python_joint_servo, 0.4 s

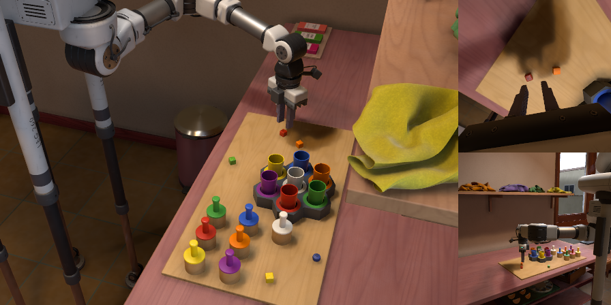R joints -80 94 97 107 88 82 98, 673 214 71, 0 0 -100, 81 -58 0, 27. Torso joints 660. Base. Camera 895 -938 888, -25 74 -62, 95 32 0
arm.servo_j([-1.389, 1.643, 1.692, 1.874, 1.538, 1.430, 1.713])
arm.gripper.move(0.027)
torso.move(0.660)
base.move(0.000, 0.000, 0.000)

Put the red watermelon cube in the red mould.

arm.servo_j([-1.411, 1.623, 1.729, 1.866, 1.573, 1.404, 1.608])
